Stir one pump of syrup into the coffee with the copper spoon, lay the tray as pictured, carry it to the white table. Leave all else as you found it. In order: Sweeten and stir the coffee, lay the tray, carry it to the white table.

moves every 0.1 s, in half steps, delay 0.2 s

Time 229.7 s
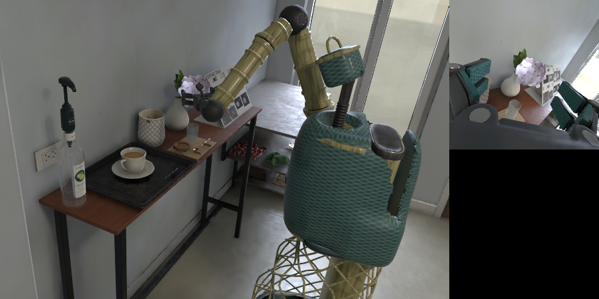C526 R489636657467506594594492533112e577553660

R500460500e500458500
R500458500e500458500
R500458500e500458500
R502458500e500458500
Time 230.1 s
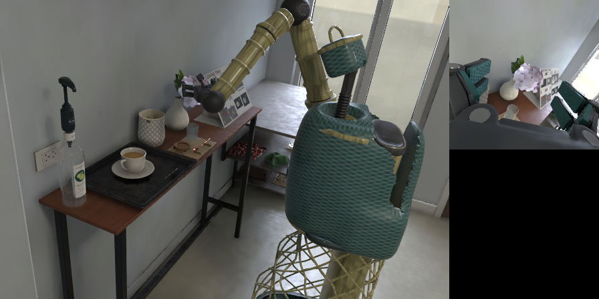C526 R489627657467506594594492533112e577544660

R500458500e500458500
R500458500e500458500
R500460498e500460500
R500462498e498460500
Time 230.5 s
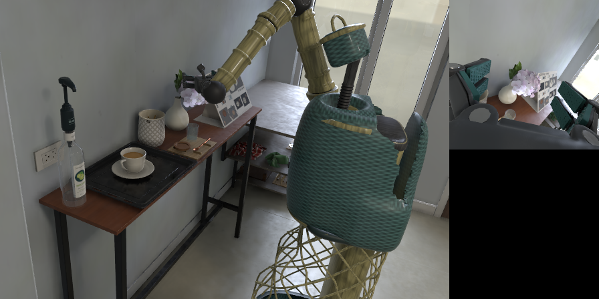C526 R489618657467506594594492533112e577535660

R500468500e494462498
R500478500e492470497
R500488500e496484500
hold
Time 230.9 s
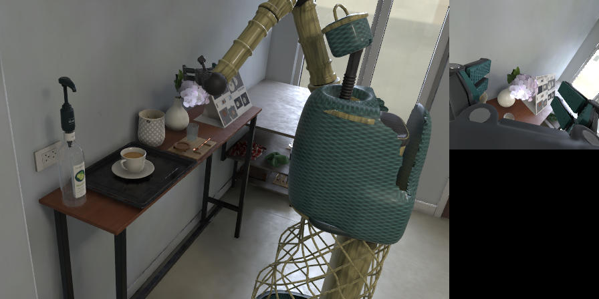C526 R489612657467506594594492533112e576527660

hold
hold
hold
hold
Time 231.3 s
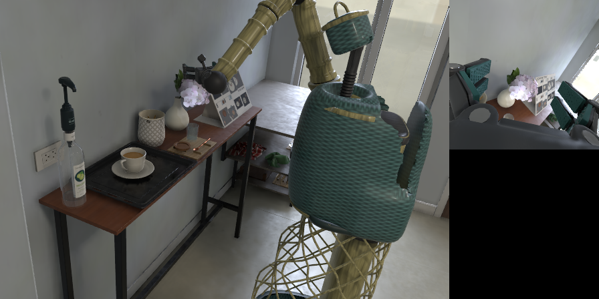C526 R489611657467506594594492533112e576527660

B499500503
B497500511
B493500523
R500498494 B489500535
B486499546
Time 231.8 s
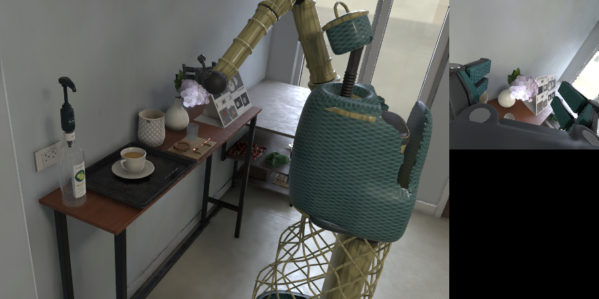C526 R488611654465507594593492535112e576527657

B483499556
R500500498 B481499563
B479499570
R502498498 B477498575
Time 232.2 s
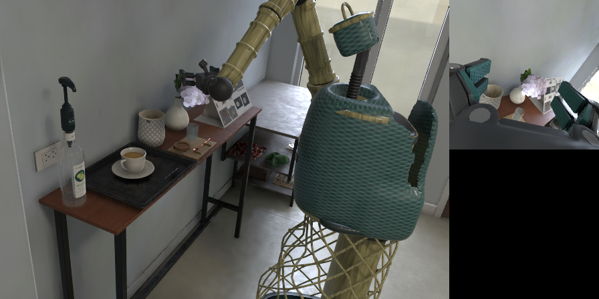C526 R488611630452506587587492548112e574527645

B476498577
B476498578
R502500500 B477498574
B477498572
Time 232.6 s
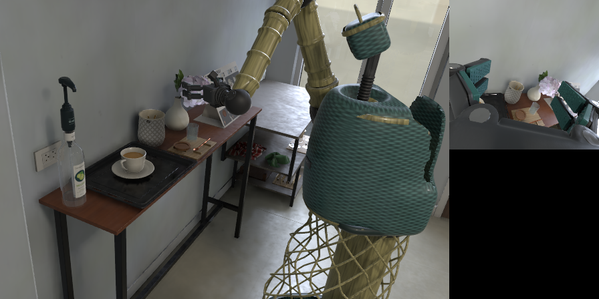C526 R495611594433506574574492567112e575527628

B479499566
B482499559
B484499551
R498500502 B488499540
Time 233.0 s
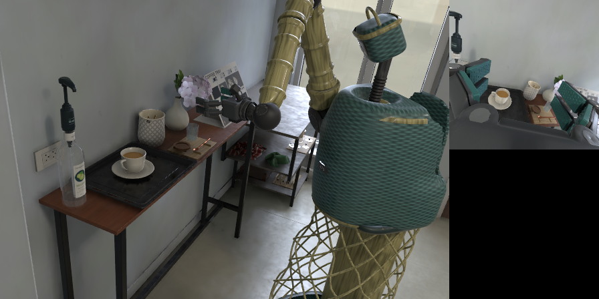C526 R508611563419506559558492581112e579527614

R498500504 B491500529
B495500516
R496500504
hold
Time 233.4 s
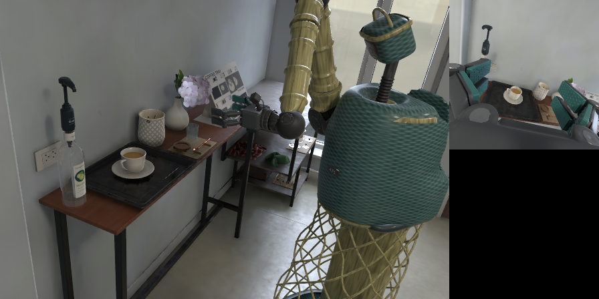C526 R518611549413506550549492587112e582527608

R498500502
hold
hold
hold
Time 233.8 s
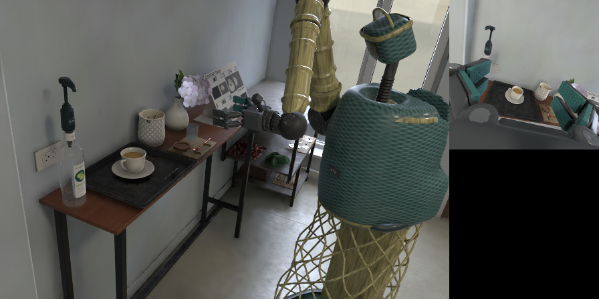C526 R518611549413506549549492587112e582527608

hold
R487510509496506500500
R472522518492512497500
R451538530486518495500
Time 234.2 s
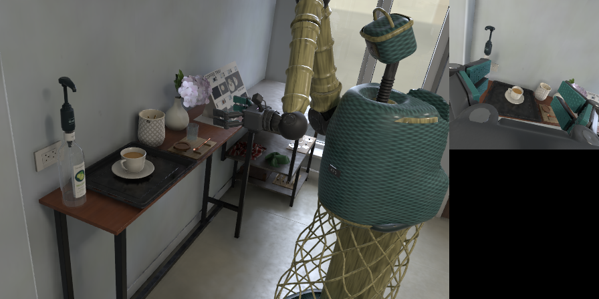C526 R517611549413507550549493587112e581527608

R437550539482524495500
R430556545481528492500
R428560546481528492500e448526500
R428560546479528492500e465522491
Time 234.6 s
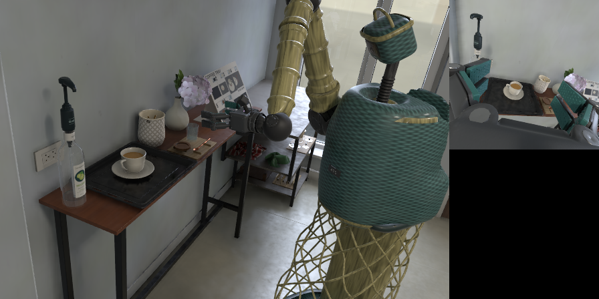C526 R506620556422515561562500579112e569532609

R430558545478530494500
R432556543479528492500
R426560546479528492500
R426560548479528492500
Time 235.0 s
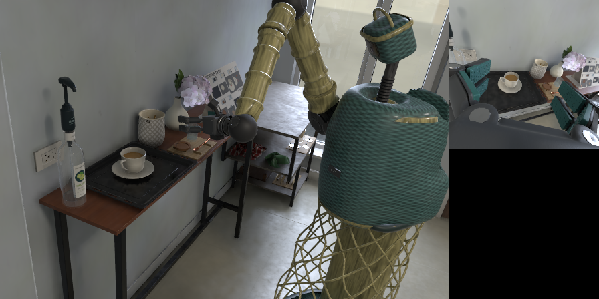C526 R491633566438529573578508563112e557539609

R428558546479528492500
R430556543478528494500
R430558545478528494500
R428560544480528494500
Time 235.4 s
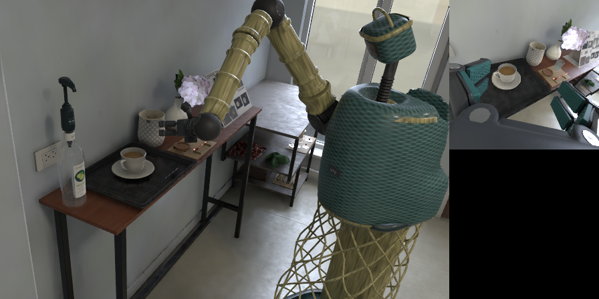C526 R474646576457545578590511542112e542548616

R428560546479528492500
R430558543479528492500
R428556544478528494500e440562545
R428558544480528494500e442564544
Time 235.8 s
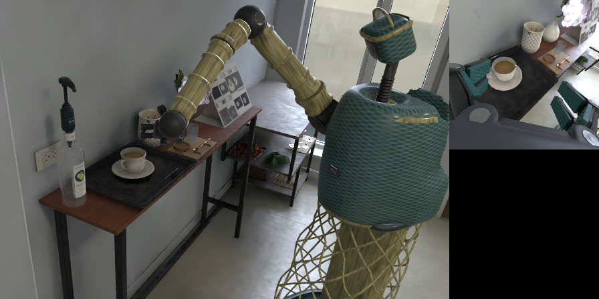C526 R459659586477559577597511520112e528560624

R428558546478528494500
R428558544478528494500
R430558543478526494500
R433554539480526494500
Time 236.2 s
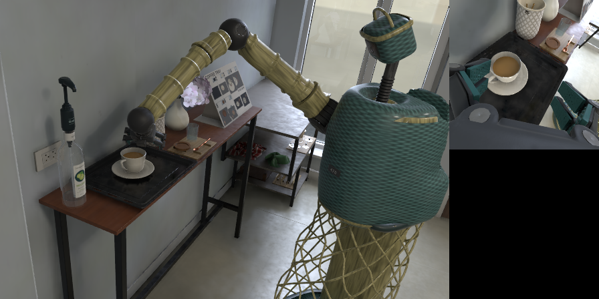C526 R443672596497571570600507496112e516575633

R439548537482524497500
R454538528486518497500
R470524518490510499500
R488508505
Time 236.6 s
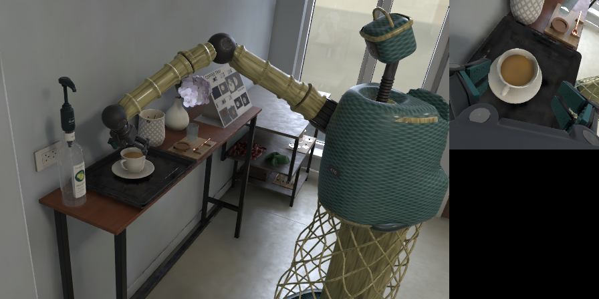C526 R429683605513580558597501476112e508589638

hold
R502498496500500500500
hold
R500500500
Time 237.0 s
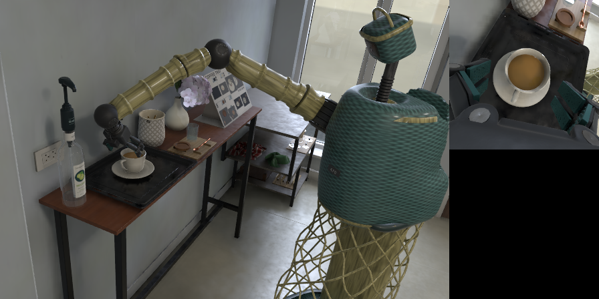C526 R426685606515582555596500473112e507591638

R502502500
R506514506
R511528513
R514544525
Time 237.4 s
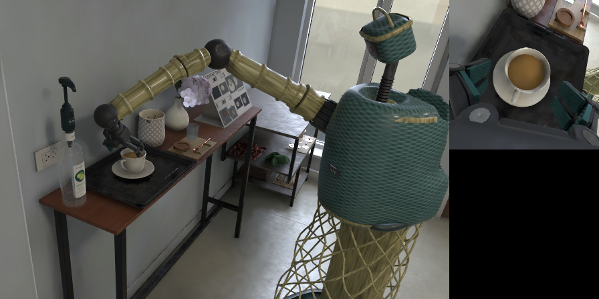C526 R426686607516582555596500473112e507591639

R515552535
R515544539
R515528539
R513516535
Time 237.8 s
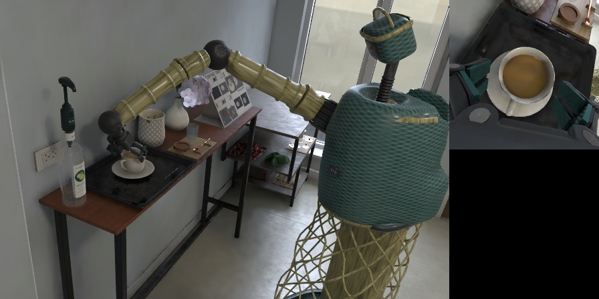C526 R429696613516582555596499473112e506593644

R512510527
R507504515
R502500504
hold
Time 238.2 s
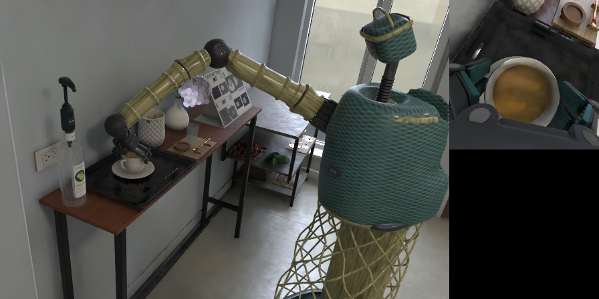C526 R431700620516582555596500473112e507593649

R502498498500500500460
R502498500500500500460
R500498500500500500460
R500500500500500500460
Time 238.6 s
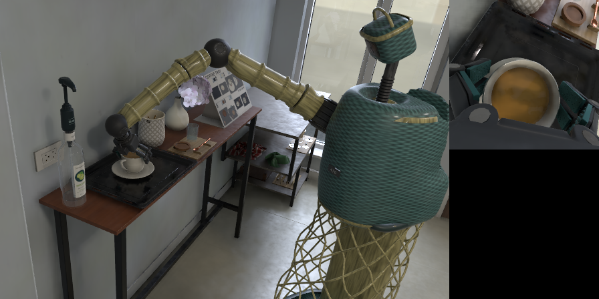C526 R431700620516582555596500473106e507592649

R500500498500500502490
R500500498500500502490
R500500500500500500490
hold
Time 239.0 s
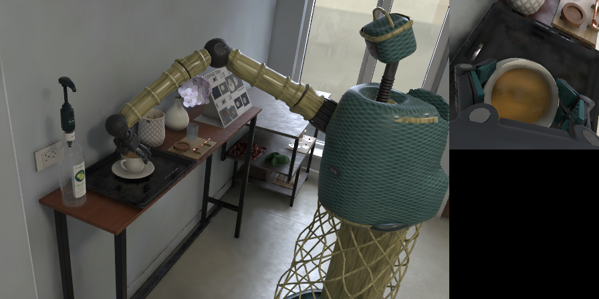C526 R431699620515582555596500473099e507592649

hold
hold
hold
hold
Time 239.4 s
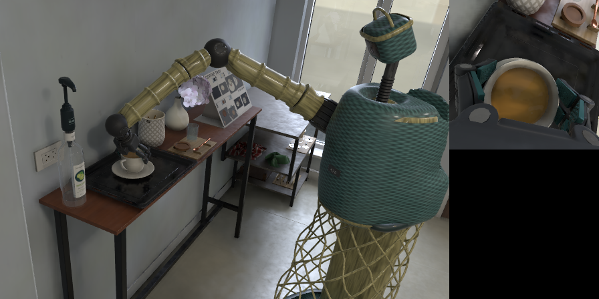C526 R431699620516582555596500473099e507593649

hold
R503500486
R504500472
R505500464
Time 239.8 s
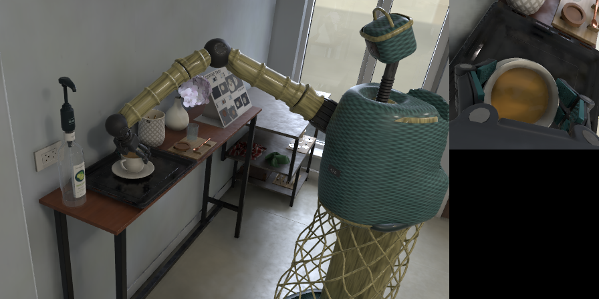C526 R431699620516582555596500473099e507593648

R505500460
R507500460
R507500462
R507500462
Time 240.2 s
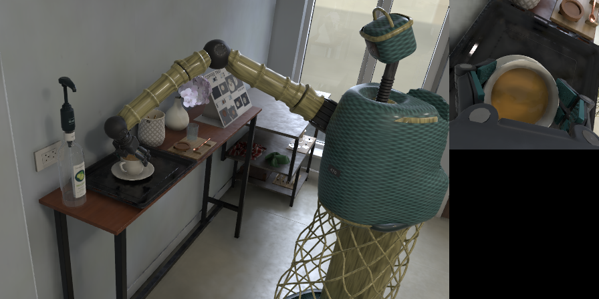C526 R432699613516582555596500473099e506593643

R505500462
R505500462
R505500464
R507500466
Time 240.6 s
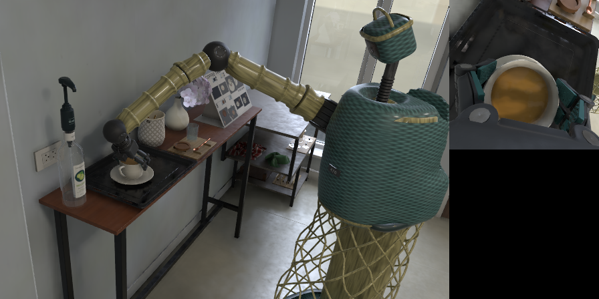C526 R433699605516582555596500473099e506594638

R506498472
R503488484500496500500
R498476494500490500500
R498462498500484502500
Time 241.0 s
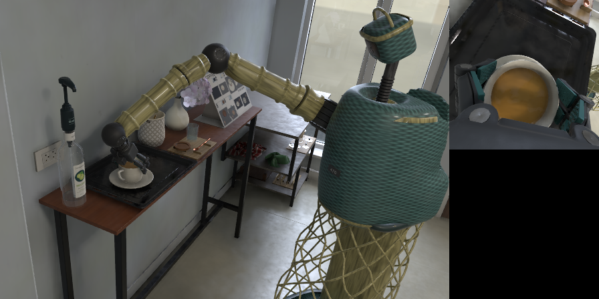C526 R434699599516582555596500474099e506594634

R498454496500478502500
R493454483498472500500
R490468469498470500500
R483484457500468500500
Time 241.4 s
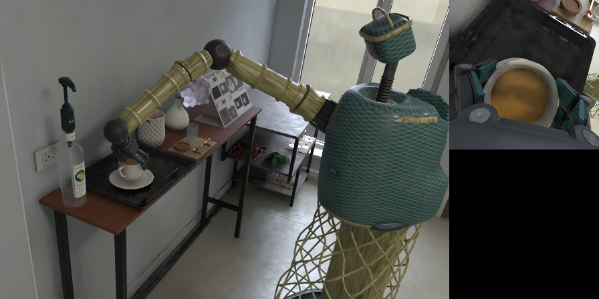C526 R433692598507582557599500488099e509588635

R482494448500464500500
R482498444500462500500
R482496444498462502500
R481496442498462502500
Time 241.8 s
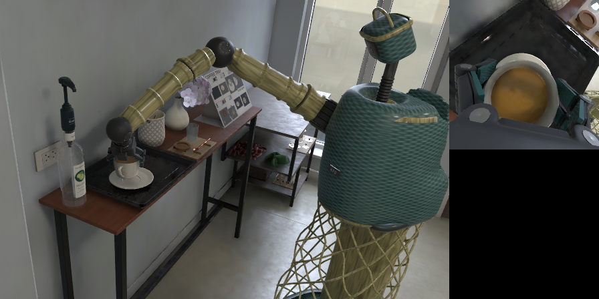C526 R429690589493582557599499513099e510587630

R480496444498464502500
R480496444500464500500
R483496442500462500500
R483496442498462500500
